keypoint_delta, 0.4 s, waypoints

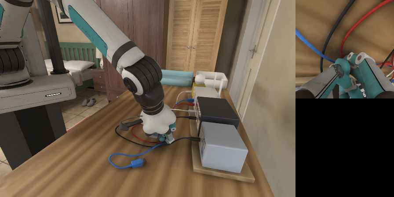R 56 312 386, 27 92 29, 63 -40 67, 25, tips 0 32 89, 5 2 143, -3 -12 124, 9 -14 106, -6 3 143. Base. Camera 1162, 0 40 92, 100 -1 0

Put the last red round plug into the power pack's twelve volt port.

R486501493496503496505498505t500496511i489500493m490494484r504497486l510498495 B500500500
